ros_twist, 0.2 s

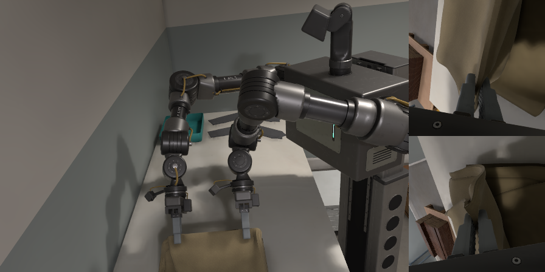R 638 17 113, 27 56 -78, -34 -70 -62, 6. L 460 103 115, 27 56 -78, -34 -71 -62, 7. Base. Camera 850 897 867, -32 -84 -43, -91 40 -11

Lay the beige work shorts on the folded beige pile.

right_twist: {linear: {x: -0.004, y: -0.007, z: -0.009}, angular: {x: -0.02, y: 0.00, z: 0.00}}
right_gripper: {position: 0.006}
left_twist: {linear: {x: -0.003, y: -0.008, z: -0.009}, angular: {x: 0.00, y: 0.00, z: 0.00}}
left_gripper: {position: 0.006}
cmd_vel: {linear: {x: 0.000, y: 0.000}, angular: {z: 0.00}}
